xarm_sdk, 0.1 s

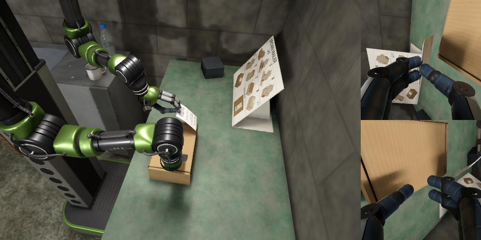R 490 -75 162, 0 70 -72, 0 72 70, 20, tips 0 -19 146, 12 18 147, -12 18 147. L 457 86 198, 85 7 -52, -52 -3 -86, 0, tips 0 6 145, 12 -7 146, -12 -7 147. Base. Camera 577 -500 804, -12 65 -75, 99 17 0
right.set_servo_cartesian([489.7, -75.2, 161.5, 135.9, 0.0, -179.9])
right.set_gripper_position(135)
right.move_thumb(0.0, -19.2, 145.7)
right.move_index(11.5, 17.8, 146.7)
right.move_middle(-11.5, 18.1, 146.6)
left.set_servo_cartesian([456.7, 85.8, 198.0, -121.1, 0.5, -85.6])
left.set_gripper_position(0)
left.move_thumb(0.0, 6.4, 145.0)
left.move_index(11.5, -6.8, 146.4)
left.move_middle(-11.5, -6.7, 146.6)
base.move(0.0, 0.0, 0.0)

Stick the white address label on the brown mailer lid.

right.set_servo_cartesian([489.7, -75.1, 161.6, 135.9, 0.0, -179.9])
right.set_gripper_position(136)
right.move_thumb(0.0, -19.4, 145.8)
right.move_index(11.5, 17.8, 147.1)
right.move_middle(-11.5, 18.0, 146.6)
left.set_servo_cartesian([443.1, 18.2, 183.1, -111.5, 0.0, -88.5])
left.move_thumb(0.0, -0.8, 141.7)
left.move_index(11.5, -0.9, 143.8)
left.move_middle(-11.5, -0.6, 144.0)
base.move(0.0, 0.1, 0.0)
